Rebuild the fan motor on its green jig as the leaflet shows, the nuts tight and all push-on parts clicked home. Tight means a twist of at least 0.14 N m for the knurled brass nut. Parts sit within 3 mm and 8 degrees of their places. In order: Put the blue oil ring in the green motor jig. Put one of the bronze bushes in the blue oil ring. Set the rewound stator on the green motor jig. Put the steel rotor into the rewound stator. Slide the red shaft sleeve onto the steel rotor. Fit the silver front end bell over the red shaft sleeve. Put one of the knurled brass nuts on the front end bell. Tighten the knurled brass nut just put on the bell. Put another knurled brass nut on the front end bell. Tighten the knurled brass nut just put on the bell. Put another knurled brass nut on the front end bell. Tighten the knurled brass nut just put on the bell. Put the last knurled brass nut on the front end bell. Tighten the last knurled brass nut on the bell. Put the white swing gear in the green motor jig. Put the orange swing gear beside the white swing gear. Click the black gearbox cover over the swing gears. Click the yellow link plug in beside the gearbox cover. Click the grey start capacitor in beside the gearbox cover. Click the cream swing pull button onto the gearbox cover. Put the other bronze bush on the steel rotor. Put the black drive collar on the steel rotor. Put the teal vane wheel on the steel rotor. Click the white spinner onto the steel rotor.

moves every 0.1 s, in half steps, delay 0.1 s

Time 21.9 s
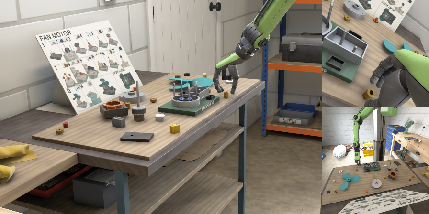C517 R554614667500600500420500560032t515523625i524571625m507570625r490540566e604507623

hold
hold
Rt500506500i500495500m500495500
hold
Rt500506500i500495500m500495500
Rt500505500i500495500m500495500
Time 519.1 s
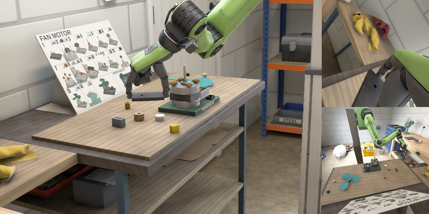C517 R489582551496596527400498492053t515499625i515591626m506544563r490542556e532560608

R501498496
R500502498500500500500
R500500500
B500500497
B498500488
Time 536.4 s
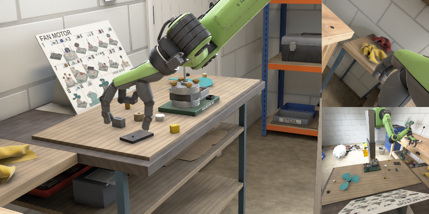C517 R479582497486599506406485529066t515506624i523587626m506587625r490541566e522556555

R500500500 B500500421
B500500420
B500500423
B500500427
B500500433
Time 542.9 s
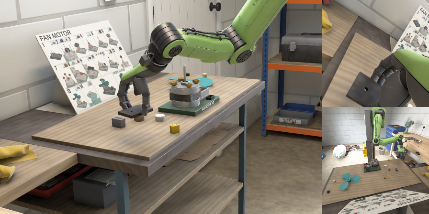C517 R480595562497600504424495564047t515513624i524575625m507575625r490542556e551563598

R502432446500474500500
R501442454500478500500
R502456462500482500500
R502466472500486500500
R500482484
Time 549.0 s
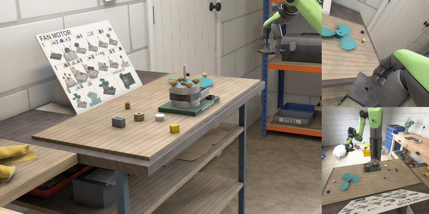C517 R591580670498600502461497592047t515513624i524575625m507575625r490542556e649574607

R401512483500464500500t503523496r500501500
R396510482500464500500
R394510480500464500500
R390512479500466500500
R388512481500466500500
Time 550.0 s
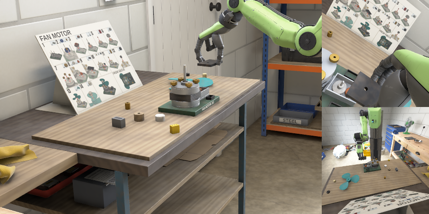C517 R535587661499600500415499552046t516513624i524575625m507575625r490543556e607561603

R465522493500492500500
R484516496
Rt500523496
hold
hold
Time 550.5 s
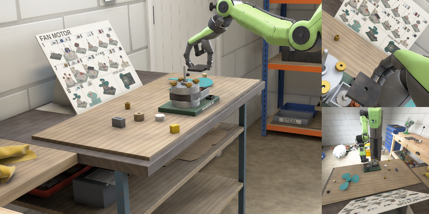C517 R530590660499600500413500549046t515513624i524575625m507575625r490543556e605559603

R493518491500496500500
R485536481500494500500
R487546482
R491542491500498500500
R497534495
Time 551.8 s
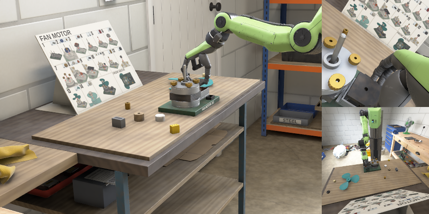C517 R527602657500600500411500546046t515513624i524575625m507575625r490543556e605560601

R500502500
R500506500
R500506500
R500506500
R500506500
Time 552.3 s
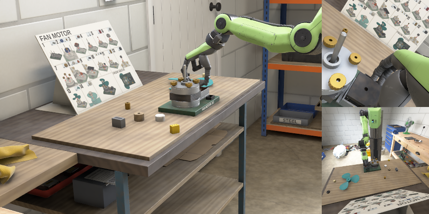C517 R527603657499600500412499547046t515513624i524575625m507575625r490543556e605560600

R500506500
R500506500
R500506500
hold
R500502500
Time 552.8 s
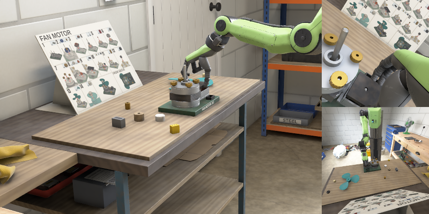C517 R527604657499600500412499547046t515513624i524575625m507575625r490543556e605560600

hold
hold
R500504500t502527495i498487498m500487497
R500508500t503536491i498482496m499483495
R500510500t503537490
R500510500500500500500t503538489i498481495m499482494
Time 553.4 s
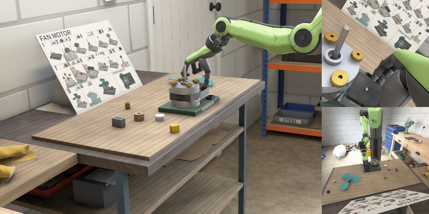C517 R527605657499600500412499547046t515513624i523575625m507575625r490543556e605560600

R500508500
R500508500
R500508500
R500512500
R500516500
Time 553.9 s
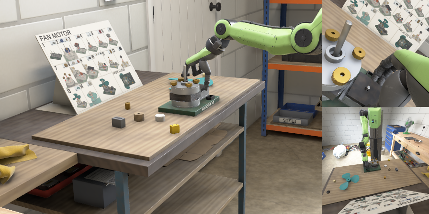C517 R527607657499600500412499547046t515514624i523574625m506574625r490543556e605560601

R500518500498500498500
R500522500
R500524500
R502526500
R502530500
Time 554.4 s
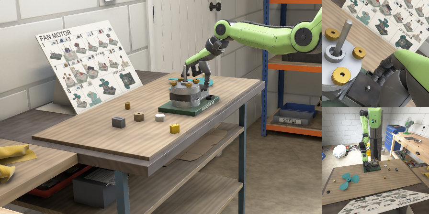C517 R527607657499600500412499547046t515513624i523574625m506573625r490543556e605560601

hold
hold
hold
R502522500
R502516500
R502510500
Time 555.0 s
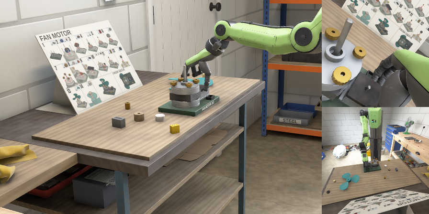C517 R527608657499600500412499548046t515513624i523573625m506573624r490543556e605560601

R502506500t502530494i499486497m500487496
Rt500510499i500495499m500495499
Rt500499500i500501500m500501500
Rt500498500i500502500m500502500
Rt500497500i499503500m500503500
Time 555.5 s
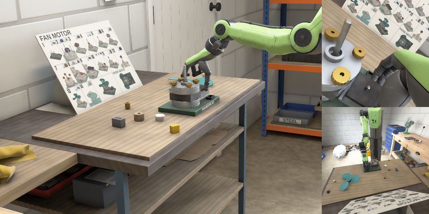C517 R527608657499600500412499547049t515510624i523575625m507575625r490543556e605560601

Rt500497500i500504500m500504500
Rt500495500i500509500m500510500r500498504
Rt500498500m500508500r500499505
Rt499500500r500499505
R498500500t500502500r500499505
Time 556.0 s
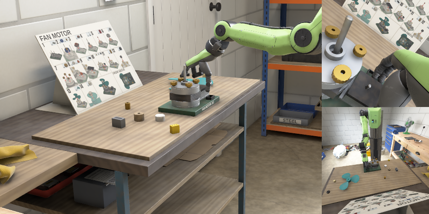C517 R527608657500600500412500547063t515506624i523583625m507584625r490542559e605560601

Rr500499505
Rr500499504
hold
hold
R500468500502498500500
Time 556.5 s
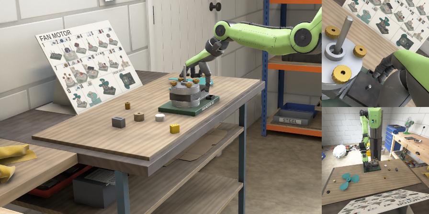C517 R527608657500600500412500547062t515508624i523585625m507585625r490541566e605560601

R500436500502496500500
R500412500500496500500
R500408498500496500500
R500412500500496500500
R500428500
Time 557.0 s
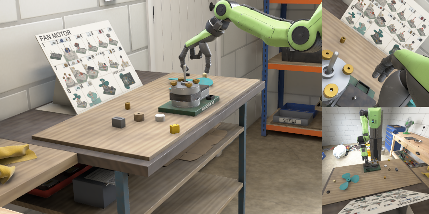C517 R527588657499600501410499544062t515508624i523585625m507585625r490540566e603558601

R500458500
R500486500
hold
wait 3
Ri500501501
Rt500495501i499507501m499487496
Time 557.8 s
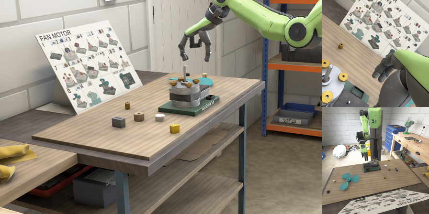C517 R527582657499600500410499544062t515508624i523585625m507585625r490540566e602556602

Rt499488501i495513501m498468480
Rt500483500i494516499m499462462
Rt500485498i493513497m501475458
Rm501490472
Rt500497499i498502499m501499489
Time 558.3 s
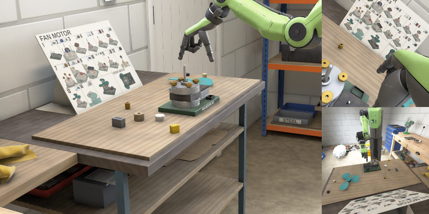C517 R527582657499600500410499544070t515489623i515603625m506544579r490540566e602556602

Rm500500496
Rm500500498
R512496498t500508501i500491501
R537490498500504500500t500516501i500488501
R565488500500510500500t500515501i500490500
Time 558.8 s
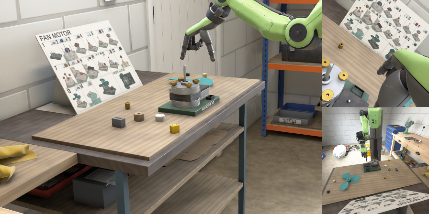C517 R530581657499600501411499545058t515496624i515595627m506544575r490541566e603558602

R587494499500516500500t500512500i500495498
R602500497500520500500t500513500i500493499
R608504498500522498500t500514500i500488500
R608504498500524498500t500512500i500487500
R607504500500526498500t500499500i500499500
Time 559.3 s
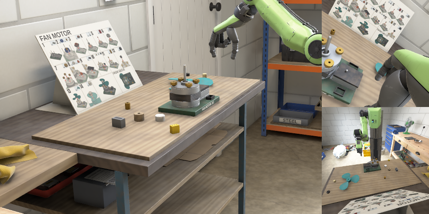C517 R556581656499600501420499560029t515517624i515579625m506544575r490541566e619570597

R607504500500528498500t501508499i501491499m500500498r500500499
R609502501500530498500t500500499i500496500m500500499r500499500
R609502499500532498500t500503500i500495500
R606504498500532498500t500508499i500492499r500500499
R597504501501532496500t501520496i502480495m500500497r500500497
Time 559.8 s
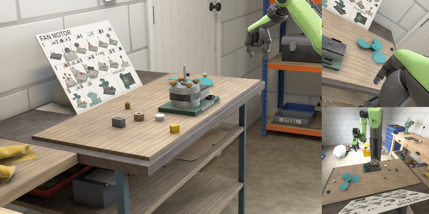C517 R584582655500600502440498580022t515521624i515572625m506544573r490540566e641577596

R585502501501528496500t500502500i500497500m500500501r500501500
R569502500500524498500t499492502i499508502r500500502
R555502500500520498500
R536500502500514498500t500494501r500500501
R516500500
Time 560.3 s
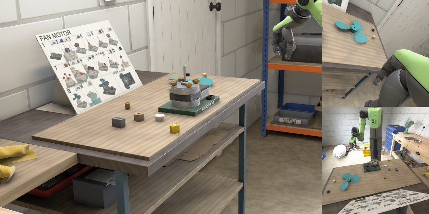C517 R600582655502600502456499590021t515521625i515572626m506544574r490540566e656578597

hold
hold
hold
B504500497
B514500488
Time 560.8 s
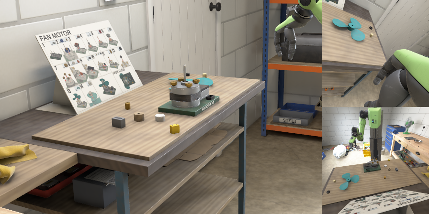C517 R602582655502600502457499591023t515521625i515573626m506544574r490540566e658578597

B528499477
B541499466
B552498458
B559497452
B562497450
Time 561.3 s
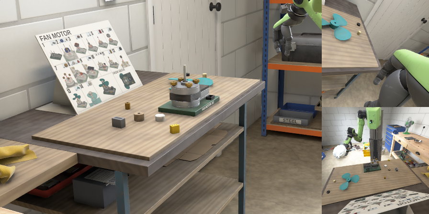C517 R604582676503600502470499595023t515521625i515573626m506544574r490540566e652578611

B559497453
B554498457
B544498465
B532499475
B516500487
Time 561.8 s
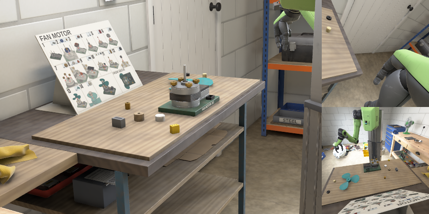C517 R610582701503600501484500599023t515521625i515573626m506544574r490540566e648578628

R501496494 B505500499
B499500506
R501498496500500500500 B499500512
B499500518
B500500524
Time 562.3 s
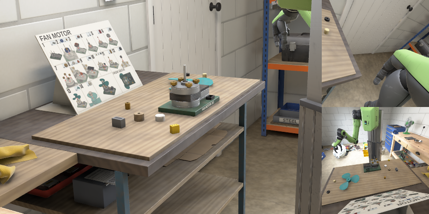C517 R607582700503600501482499598023t515521625i515573626m506544574r490540566e647578630

R498500502 B500500530
B500500536
B500500542
B500500548
B500500553
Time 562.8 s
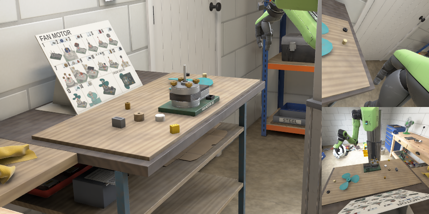C517 R588582699503600501468500595023t515521625i515573626m506544574r490540566e637578635

B500500557
B500500561
B500500566
R498500500 B500500570
B500500574
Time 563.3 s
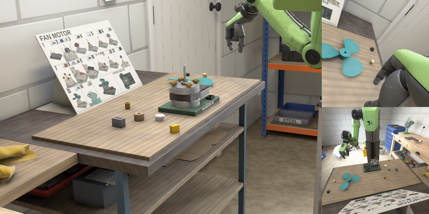C517 R559582692502600502447500585023t515521625i515573626m506544574r490540566e622578641

B500500577
B500500580
B500500582
B500500584
B500500586
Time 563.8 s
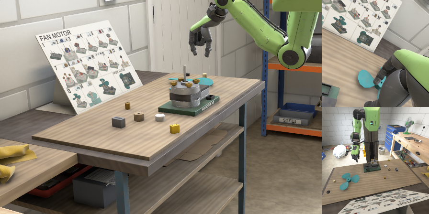C517 R530582675502600502426500568023t515521625i515573626m506544574r490540566e606578642

B500500587
B500500588
B500500589
B500500588
B500499587
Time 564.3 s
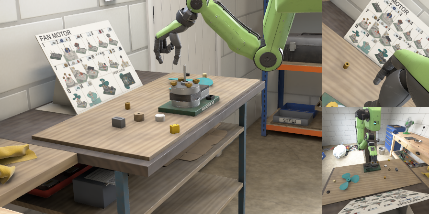C517 R501582645501600503409500541023t515521625i515573626m506544574r490540566e584578638

R500498498 B500499586
B500499586
R500500498 B500499584
B500499582
B501499578
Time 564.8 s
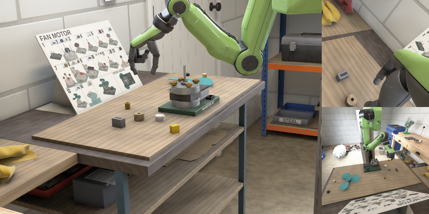C517 R483582605500600503400500507023t515521625i515573626m506544574r490540566e561578625

B501499575
B500499572
B500499569
B500499564
B500499559
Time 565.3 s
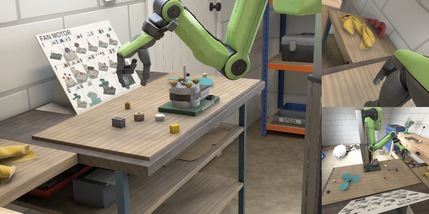C517 R479582572499600503402500481023t515521625i515573626m506544574r490540566e549578611

R500500500 B500499554
B501499549
B501499544
R500500500 B500499539
B500499533
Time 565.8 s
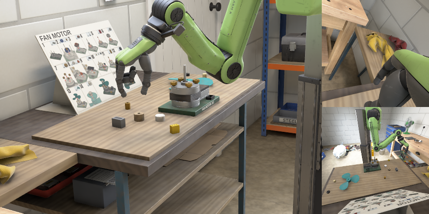C517 R481582551499600503406500466023t515521625i515573626m506544574r490540566e544578602

B500499527
B501499522
R500500500 B501499515
R500500502 B500499509
hold
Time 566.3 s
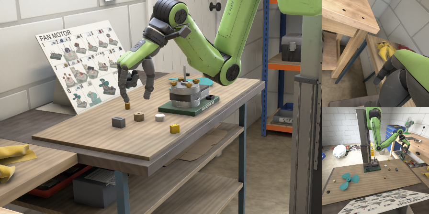C517 R483582540498600503409500458023t515521625i515573626m506544574r490540566e541578596

hold
hold
hold
hold
hold
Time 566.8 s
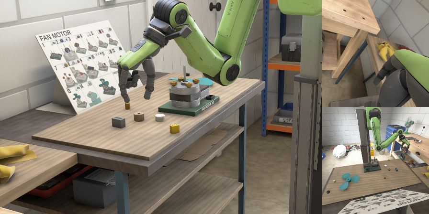C517 R483582541498600503409499458023t515521625i515573626m506544574r490540566e541578596

R512510524500506500500 B500500500
R527522551500512500500
R537534573500516502500
R544538584500516502500
R547542590500514502500
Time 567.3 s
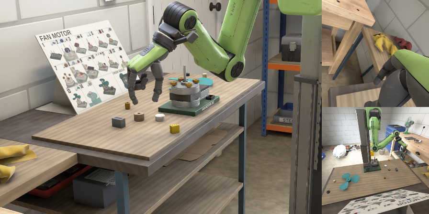C517 R490588554498600502406499467023t515521625i515573626m506544574r490540566e549577615

R547542590500512502500
R547540588497504504500
R543538586497496504500
R535532572496482501500
R528524555496472499500
